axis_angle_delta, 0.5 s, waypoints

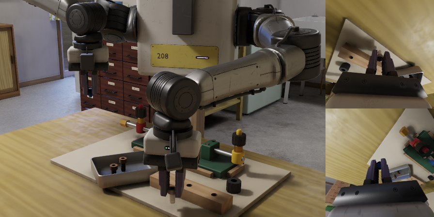R 388 -178 156, 0 0 -100, -33 95 0, 10. L 659 96 55, 0 0 -100, 5 -100 0, 15. Base. Camera 1335 248 417, -93 -23 -29, -24 97 0

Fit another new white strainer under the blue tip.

right position: 0.0 0.0 0.0; rotation: -0.57 0.80 0.19 0.1; gripper: 0.9
left position: -15.4 -1.5 6.8; rotation: 0.06 0.05 1.00 4.9; gripper: 1.3
base: 0.0 0.0 0.0
